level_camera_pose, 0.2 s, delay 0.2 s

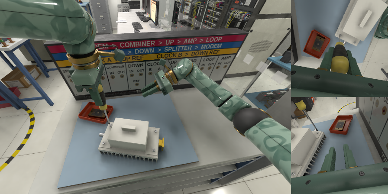R -5 366 408, -86 46 -20, -22 1 98, 20. L -149 269 274, 0 100 0, 8 0 -100, 29. Base. Head -7 44. Camera 494, 0 70 72, 100 0 0
R499591352414546480478501598020 L463567318500600500508500400029 B500500500 E500500

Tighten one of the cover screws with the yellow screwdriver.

L463567319500600499583500445000
